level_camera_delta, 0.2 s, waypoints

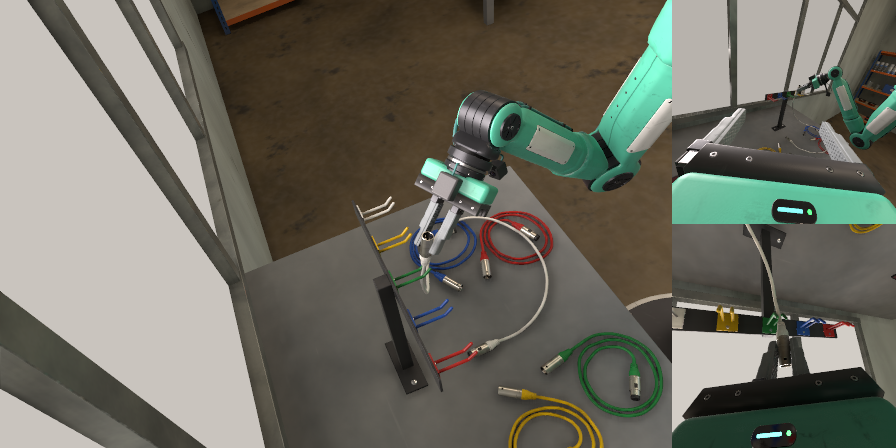R -11 699 518, -54 65 -54, 74 7 -67, 18. L 427 595 177, -89 8 45, 44 -3 90, 110. Camera 1882, -17 76 63, 97 22 0

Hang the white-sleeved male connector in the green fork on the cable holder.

R472512491500500500482 L500500500500500500500
